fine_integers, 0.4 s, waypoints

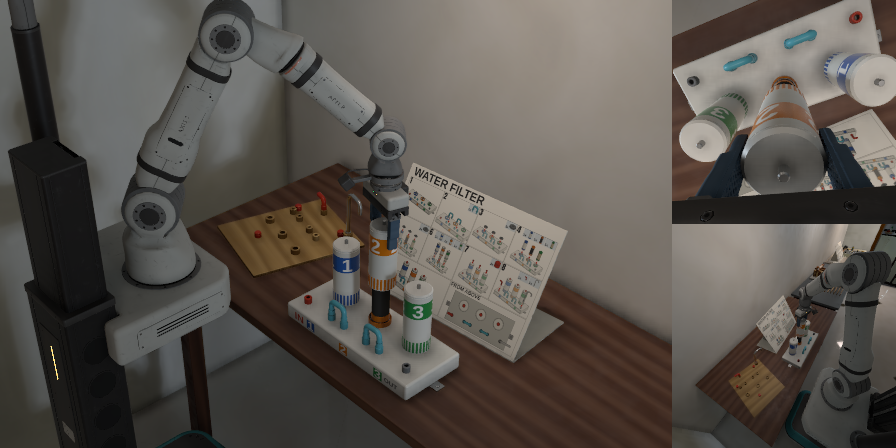R 408 -309 263, -1 0 -100, 27 96 0, 59. Base. Camera -796 -1515 1375, 56 63 -54, 75 -67 0
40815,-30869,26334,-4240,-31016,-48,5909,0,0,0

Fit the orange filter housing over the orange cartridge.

40772,-30802,20042,-4246,-31028,-36,4934,-8,-1,0
